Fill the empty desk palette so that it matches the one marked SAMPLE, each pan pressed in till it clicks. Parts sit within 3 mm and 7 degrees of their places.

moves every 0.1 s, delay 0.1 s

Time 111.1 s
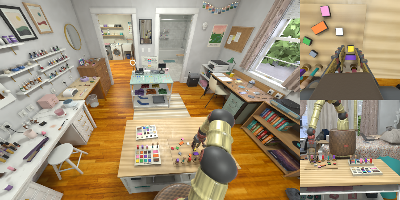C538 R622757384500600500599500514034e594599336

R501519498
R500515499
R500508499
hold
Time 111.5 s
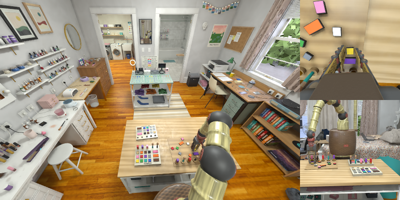C538 R622765383500600500599500515034e595605338

hold
hold
R499498499500500500484
hold
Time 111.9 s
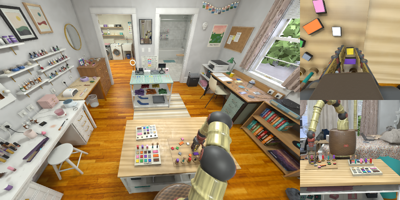C538 R623765384500600500599500515034e596605338

hold
hold
hold
hold
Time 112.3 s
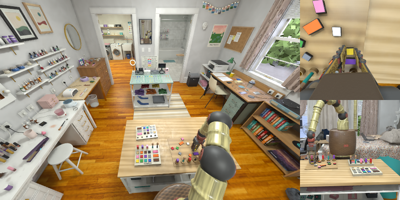C538 R622765384500600500599500515028e596605338

hold
hold
R499496499
R498488499
R495479502
